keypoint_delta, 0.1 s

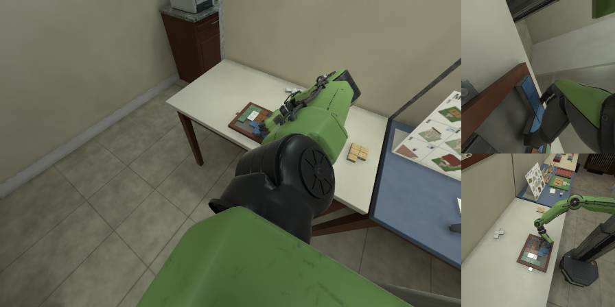R 158 618 536, -51 78 36, -57 1 -82, 47, tips 16 4 125, 15 88 125, 6 45 63, -10 43 56. Base. Head -59 58. Camera 649, 0 85 53, 100 0 0

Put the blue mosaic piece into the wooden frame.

R499500501493500488507499511t500504500i500497500m500499501r500499500 B500500500
